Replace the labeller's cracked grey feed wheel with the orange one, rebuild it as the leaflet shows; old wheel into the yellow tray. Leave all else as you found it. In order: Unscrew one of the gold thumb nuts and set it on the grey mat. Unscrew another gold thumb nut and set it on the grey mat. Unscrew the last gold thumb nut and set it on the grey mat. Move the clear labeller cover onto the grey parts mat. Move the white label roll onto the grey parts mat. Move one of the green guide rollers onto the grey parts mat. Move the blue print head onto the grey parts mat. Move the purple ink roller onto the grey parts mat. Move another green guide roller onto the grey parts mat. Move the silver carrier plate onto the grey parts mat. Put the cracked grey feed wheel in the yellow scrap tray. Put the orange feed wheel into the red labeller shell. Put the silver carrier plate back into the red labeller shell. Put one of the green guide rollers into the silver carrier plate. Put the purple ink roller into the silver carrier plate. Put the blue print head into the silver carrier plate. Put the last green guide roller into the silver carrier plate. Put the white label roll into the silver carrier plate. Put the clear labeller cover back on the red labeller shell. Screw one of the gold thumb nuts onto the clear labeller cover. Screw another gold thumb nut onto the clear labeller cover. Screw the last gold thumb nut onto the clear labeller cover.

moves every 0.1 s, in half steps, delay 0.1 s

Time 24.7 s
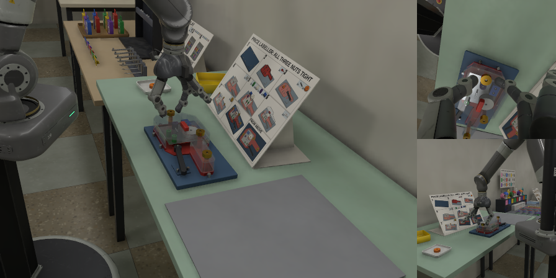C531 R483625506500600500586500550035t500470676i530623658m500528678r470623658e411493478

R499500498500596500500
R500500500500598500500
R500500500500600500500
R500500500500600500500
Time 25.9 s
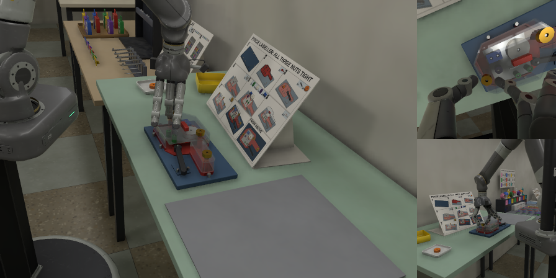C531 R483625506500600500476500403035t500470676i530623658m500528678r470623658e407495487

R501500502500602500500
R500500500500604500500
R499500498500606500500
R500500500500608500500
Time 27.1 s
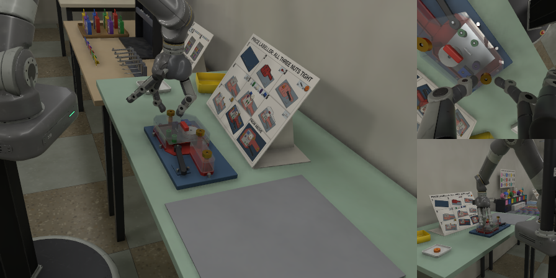C531 R483625506500600500406500534035t500470676i530623658m500528678r470623658e398506514

R499502498t500501500m500499500e497506509
R499504496499500498500t500505500m500495500e495510515
Re497506509
Rm500495500
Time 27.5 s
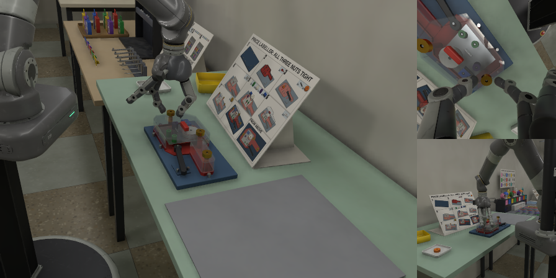C531 R482626506500600500406500534031t500472676i530623658m500526678r470623658e397507516

Rt500505500m500495500
Rt500504500m500495500
Rt500504500m500501500
Rt500501499i500501499m500496498r500501499
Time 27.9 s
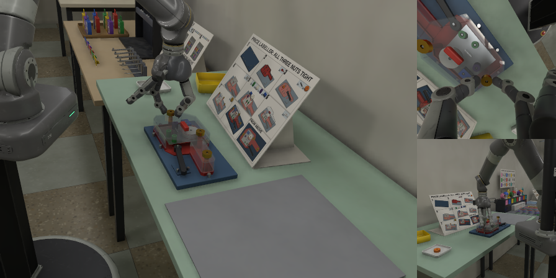C531 R482625506500600500406500534023t500477676i530623659m500523678r470623659e397507516

Rt500504498i500498502m500491496r500498502
Rt500507497i500494505m500485495r500494505
R500500500i500491507m500487496r500491507
Ri500490507r500490507
Rt500507498i500502498r500502498
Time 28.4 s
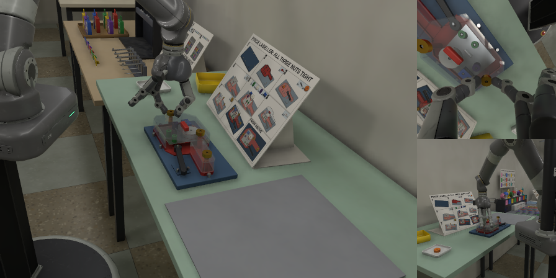C531 R482626506500600500406500534020t500477675i530611668m500521677r470611668e397507516

Ri500502498r500502498
Ri500503498r500503498
Ri500502498r500502498
Ri500502498r500502498
Ri500502498r500502498
Ri500503498r500503498
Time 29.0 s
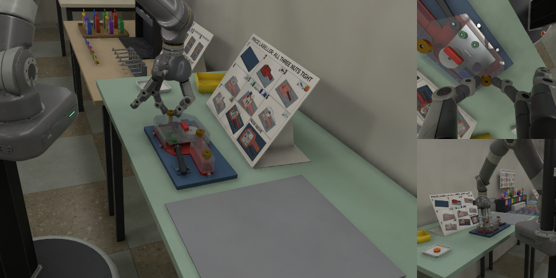C531 R482626506500600500406500534020t500477675i530607671m500521677r470607671e397507516

hold
hold
hold
Ri500507495r500507495
Ri500507495r500507495
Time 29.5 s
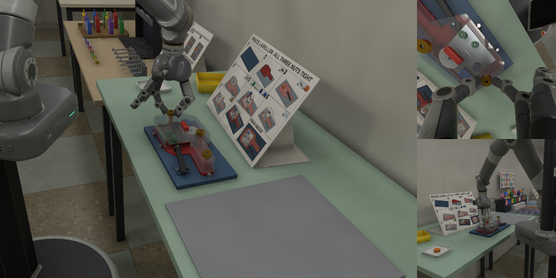C531 R482626506500600500406500534020t500477675i530609670m500521677r470609670e397507516

Ri500507495r500507495
Ri500507494r500507494
Ri500507494r500507494
Ri500507494r500507494
R500500500500492500500
